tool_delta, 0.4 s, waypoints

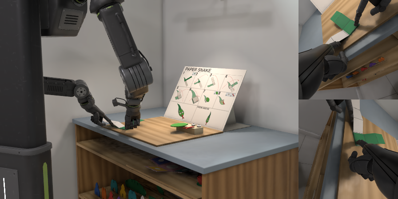R -86 370 1522, 3 98 -19, -14 19 97, 0, tips 22 70 73, 23 123 78, 5 34 54, -8 31 49, -20 31 46. L -237 369 1597, -10 99 -10, -70 -14 -70, 0, tips 22 -70 73, 22 -121 81, 4 -34 53, -8 -32 49, -20 -31 45. Base. Camera 381, 0 15 99, 100 1 0

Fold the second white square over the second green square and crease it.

R500499502501500499501i499497504m500500500r500500500l500500500 L508494476493499506500t500500500i500499500m500500500r500501501l500500500 B500500500
